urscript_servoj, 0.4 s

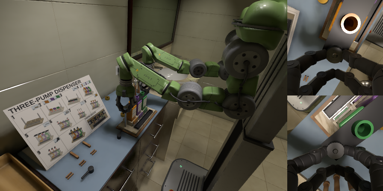R joints -23 3 72 35 125 142 97, 524 -5 176, 0 0 -100, 63 78 0, 19, tips 18 -16 145, 18 19 146, -18 4 145, -18 -4 145. L joints 8 -15 86 41 59 -146 74, 501 260 177, 0 0 -100, -92 -40 0, 19, tips 19 16 145, 18 -19 146, -18 -4 146, -18 5 145. Torso joints 766. Base. Camera 150 773 650, 37 -77 -52, -87 -48 8
servoj([-0.4087, 0.0574, 1.2591, 0.6060, 2.1795, 2.4743, 1.6909]) # right
rq_move(217) # right
set_thumb([0.018, -0.016, 0.145]) # right
set_index([0.018, 0.019, 0.146]) # right
set_middle([-0.018, 0.004, 0.145]) # right
set_ring([-0.018, -0.004, 0.145]) # right
servoj([0.1437, -0.2650, 1.4982, 0.7228, 1.0225, -2.5553, 1.2916]) # left
rq_move(217) # left
set_thumb([0.019, 0.016, 0.145]) # left
set_index([0.018, -0.019, 0.146]) # left
set_middle([-0.018, -0.004, 0.146]) # left
set_ring([-0.018, 0.005, 0.145]) # left
set_torso([0.766])
set_base([0.000, 0.000, 0.0000])

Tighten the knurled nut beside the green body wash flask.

servoj([-0.4088, 0.0589, 1.2543, 0.6146, 2.1717, 2.4828, 1.7336]) # right
rq_move(247) # right
set_thumb([0.018, 0.023, 0.118]) # right
set_index([0.018, -0.034, 0.103]) # right
set_middle([-0.018, -0.044, 0.097]) # right
set_ring([-0.018, 0.043, 0.097]) # right
servoj([0.1451, -0.2611, 1.4903, 0.7330, 1.0267, -2.5595, 1.2518]) # left
rq_move(246) # left
set_thumb([0.018, -0.023, 0.119]) # left
set_index([0.018, 0.034, 0.103]) # left
set_middle([-0.018, 0.046, 0.094]) # left
set_ring([-0.018, -0.043, 0.097]) # left
set_base([0.000, 0.000, 0.0001])
